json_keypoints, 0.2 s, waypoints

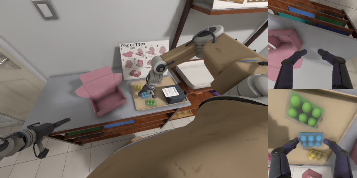R 373 -325 28, 21 0 -98, 24 97 5, 68, tips 0 -45 146, 0 39 147. L 387 187 147, 50 -28 -82, 14 96 -24, 30, tips 0 23 146, 0 -23 147. Base. Head -32 52. Camera 82 -40 599, 53 -33 -79, -52 -85 0
{"right": {"points": [347.6, -324.6, 144.8, 362.2, -367.6, 25.4, 383.7, -282.3, 29.8], "thumb": [0.0, -45.3, 145.9], "index": [0.0, 39.3, 146.6]}, "left": {"points": [327.3, 220.5, 245.6, 390.7, 211.3, 141.1, 383.9, 163.3, 153.1], "thumb": [0.0, 23.4, 145.8], "index": [0.0, -23.2, 146.7]}, "base": [0.0, 0.0, 0.000], "head": [-0.551, 0.901]}

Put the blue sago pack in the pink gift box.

{"right": {"points": [347.7, -324.6, 144.7, 364.3, -359.8, 25.7, 381.8, -290.2, 29.3], "thumb": [0.0, -30.3, 144.9], "index": [0.0, 22.3, 144.5]}, "left": {"points": [327.4, 220.7, 245.5, 390.8, 211.5, 141.0, 384.0, 163.2, 153.1], "thumb": [0.0, 23.0, 145.7], "index": [0.0, -23.3, 146.6]}, "head": [-0.550, 0.901]}
